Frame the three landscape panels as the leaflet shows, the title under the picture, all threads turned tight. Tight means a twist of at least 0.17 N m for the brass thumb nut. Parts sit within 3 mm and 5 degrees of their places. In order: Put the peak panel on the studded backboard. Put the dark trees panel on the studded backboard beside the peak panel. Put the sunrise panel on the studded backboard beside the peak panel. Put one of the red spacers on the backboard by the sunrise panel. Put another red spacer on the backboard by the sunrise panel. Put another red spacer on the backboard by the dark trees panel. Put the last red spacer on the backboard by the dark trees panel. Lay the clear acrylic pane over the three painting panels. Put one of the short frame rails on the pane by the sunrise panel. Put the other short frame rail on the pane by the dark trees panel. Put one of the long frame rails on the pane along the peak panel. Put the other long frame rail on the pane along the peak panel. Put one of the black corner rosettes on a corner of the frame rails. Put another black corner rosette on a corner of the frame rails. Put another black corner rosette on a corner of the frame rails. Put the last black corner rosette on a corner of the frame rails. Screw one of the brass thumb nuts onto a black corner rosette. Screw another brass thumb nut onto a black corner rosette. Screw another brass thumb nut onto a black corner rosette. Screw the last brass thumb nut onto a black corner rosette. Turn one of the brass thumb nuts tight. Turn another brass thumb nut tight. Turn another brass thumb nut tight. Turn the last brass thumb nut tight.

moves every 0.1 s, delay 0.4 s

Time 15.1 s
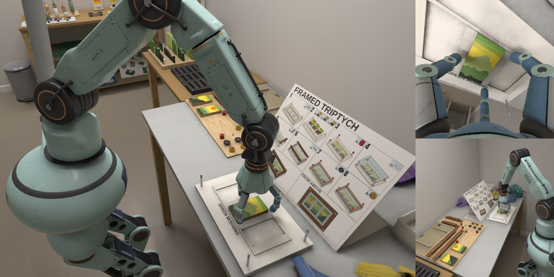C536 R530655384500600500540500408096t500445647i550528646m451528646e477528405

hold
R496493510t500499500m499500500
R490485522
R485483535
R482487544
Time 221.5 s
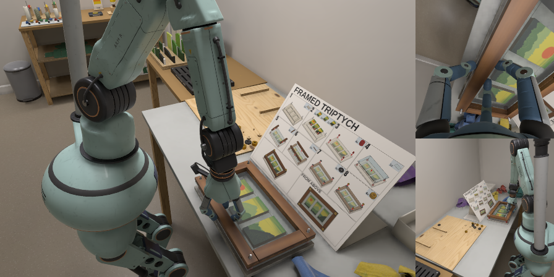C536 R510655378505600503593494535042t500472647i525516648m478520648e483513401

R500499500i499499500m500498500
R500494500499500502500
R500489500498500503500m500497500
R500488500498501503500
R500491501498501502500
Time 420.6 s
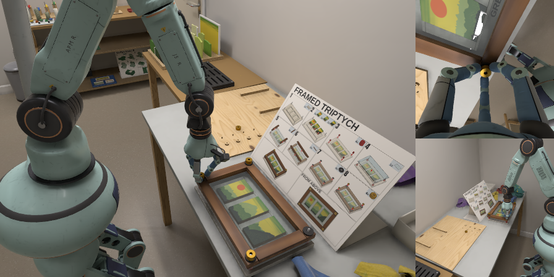C536 R494650411500600500406500465022t500482646i517510647m483509646e455510410

R499500500501445500500
R499500500501445500500t500499500
R499500500500445500500
R499500500500446500500
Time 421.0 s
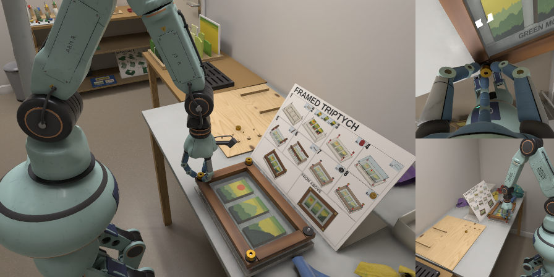C536 R494649411500600500460500408026t500480646i518511647m482510646e455510410

R500500499500445500500m500501500
R500500499500445500500
R499500499500446500500
R499500499500445500500
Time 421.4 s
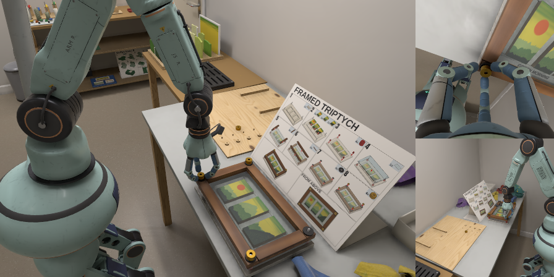C536 R493649411500600500541500409027t500479646i518511647m481510646e454510410

R500500499500445500500
R501500499500446500500
R501500499500445500500
R500500499500445501500
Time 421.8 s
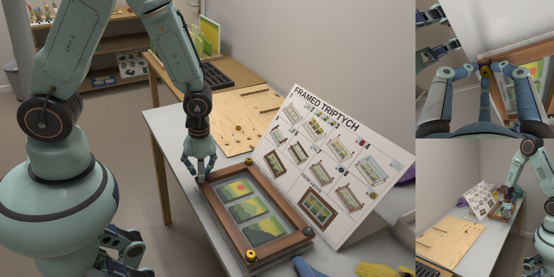C536 R493649411500600500595500469027t500478646i518511647m482511647e454509410

R500500500500445501500
R501500500500444500500
R501500500500444500500
R501500500500445500500
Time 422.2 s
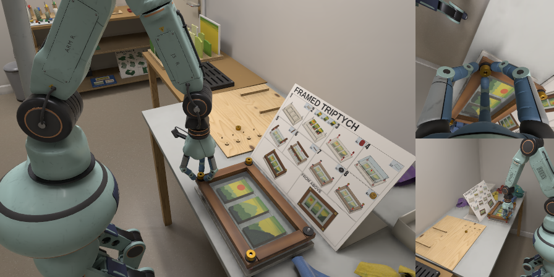C536 R493649410501600500587499549027t500478646i518511647m482511647e454509410

R501500500500446500500
R501500500500446500500
R501500500500445500500
R501500501500445500500
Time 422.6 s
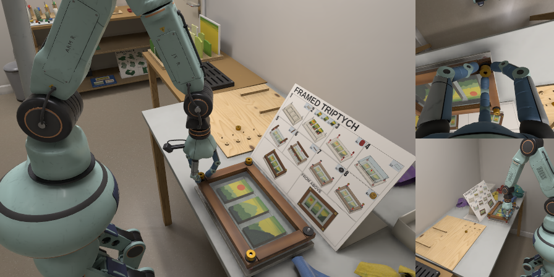C536 R494649410500600500521500598027t500478646i518511647m482511647e455510410

R500500501500446500500
R500500501501449500500
R500500500501468500500
R500500500500489500500
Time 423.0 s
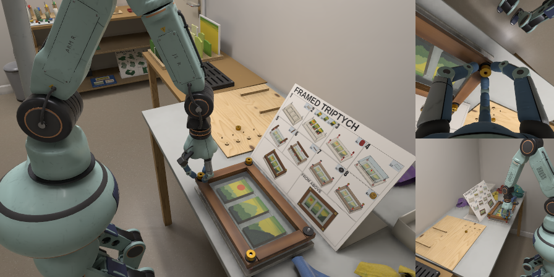C536 R494649410500600500442500582027t500478646i518511647m482511647e455510410

R500500500
hold
Rt500504501i495497500m504497500
R500500500500501500500
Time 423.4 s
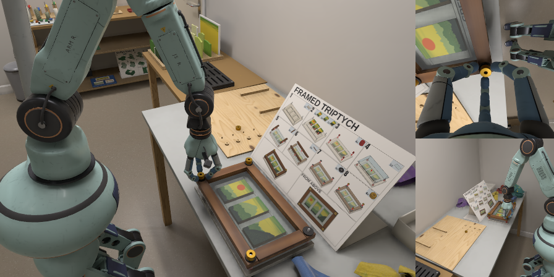C536 R494649411500600501404500527027t500478646i518511647m482511647e455510410

R500500500500502500500t500505500i495497500m504497500
Rt500506500i500500499
Rt500506500m500500499
Rt500501500i497499499m502499499
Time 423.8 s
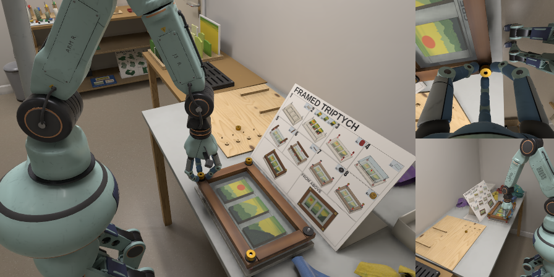C536 R494649411500600500403500526023t500480647i517510647m483510647e455510410

R500500500500504500500t500504497i490494496m508495496
R500500500500522500500t500509494i484491492m514491493
R500500499500542500500t500513493i481489489m518490490
R500500499500552500500
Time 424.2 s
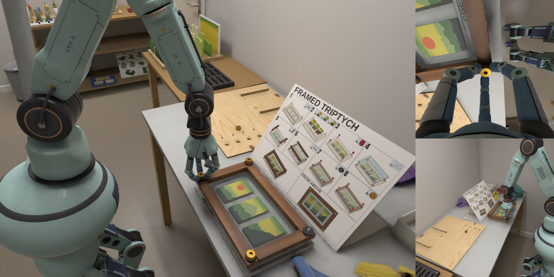C536 R494649411500600500404500527019t500485648i517510647m484509647e455510410

R499500499500554500500i481491490
R499500499500555500500m515490491
R499500500500555500500
R499500500499555500500
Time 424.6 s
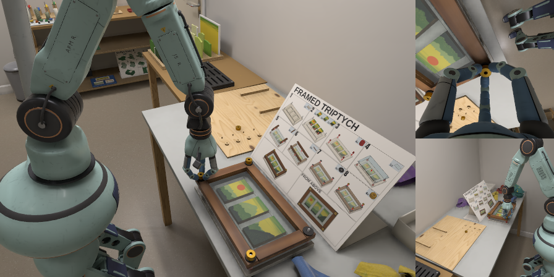C536 R494650411500600500424500565016t500486646i515508647m486508646e455510410

R499500500499555500500
R499500500500554500500
R498500501500555500500
R499500501500556500500
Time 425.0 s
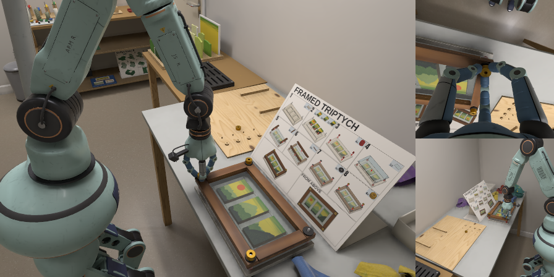C536 R494650410500600500497500600016t500486646i515508647m486508646e455510410

R499500501500555500500
R499500501500555500500
R499500501500554500500
R500500502500554500500
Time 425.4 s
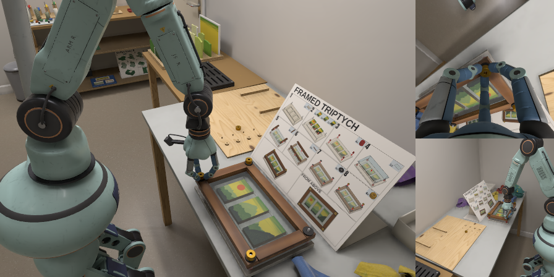C536 R493650410500600500572500570015t500486646i515508647m486508646e455510410

R500500502500555500500
R500500502500554500500i482492490m517492491
R500500502500554500500
R501500501500555500500
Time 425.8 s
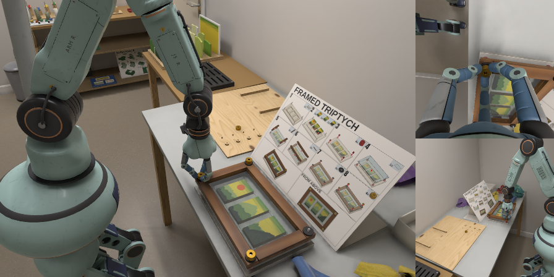C536 R493650411500600500600500494015t500486646i515508647m486508646e455510410

R501500501500554500500
R502500501500554499500
R502500501500555499500
R502499500500555500500
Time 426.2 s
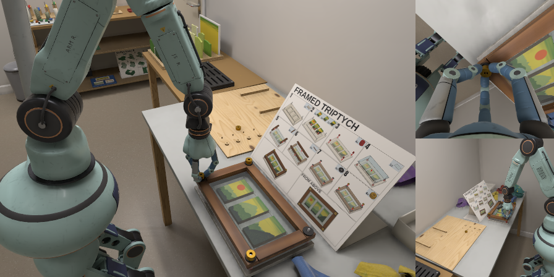C536 R493650411500600500563500422015t500487646i515508647m486509646e455510410

R502500500500556500500
R502500500500555500500
R501500499500554500500
R501500499500555500500
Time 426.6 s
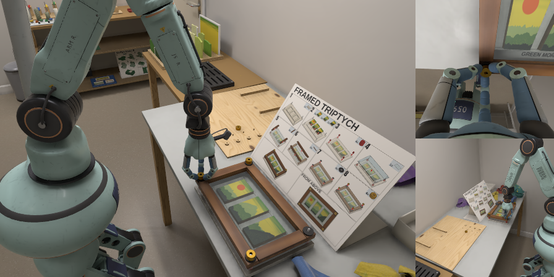C536 R494650411500600500485500401016t500487646i515508647m486509646e455510410

R501500499500551500500
R501500499500532500500
hold
hold
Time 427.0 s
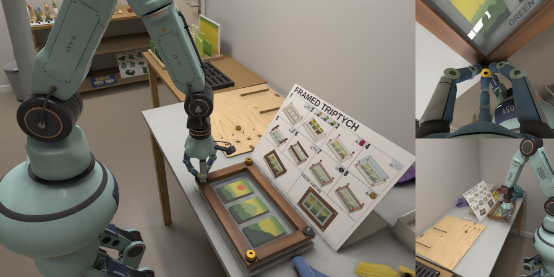C536 R494650411500600501416500445015t500487646i515508647m486509646e455510410

Rt500511494i481493490
Rt500508496i485494493m512493493
R500499500500499500500t500503499i495498498m504497498
R500499500500498500500t500499500i501500500m499501500
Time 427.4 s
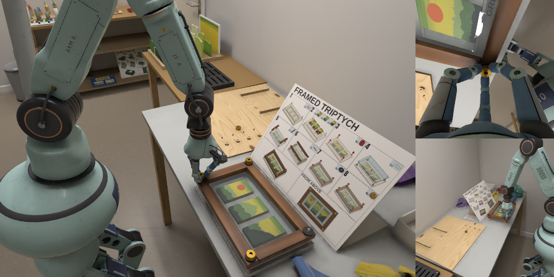C536 R494650411500600501402500481015t500487646i515508647m486509646e455510410

R500500500t500497500i503501500m498502500
R500500500500496500500t500495500i504502500m496502500
R500500500500478500500
R500500501500458500500t500497500i501501500m498501500
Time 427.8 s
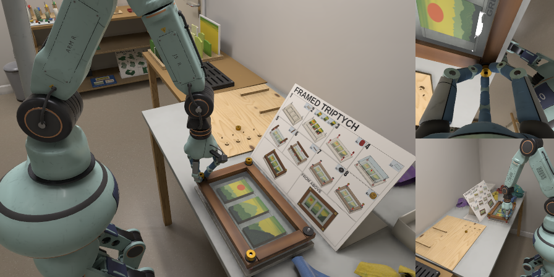C536 R494650411500600501402500480017t500486646i516509647m485509647e455510410

R499500501500448500500t500498500
R499500501500446500500t500498500
R499500500500445500500t500498500
R499500500500445500500
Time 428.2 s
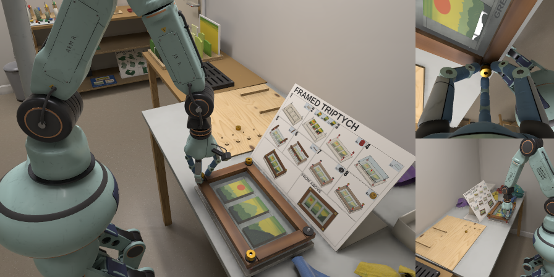C536 R494650411500600501410500457026t500481646i519511647m482511647e455510410

R499500500500446500500
R499500500500446500500
R499500500501446500500
R499500500501445500500
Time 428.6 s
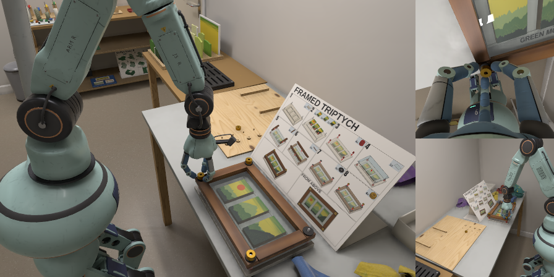C536 R494650411500600500470500405028t500479646i519511647m481511647e455510410

R499500499500446500500
R500500499500444500500
R500500499500446500500
R500500499500446500500
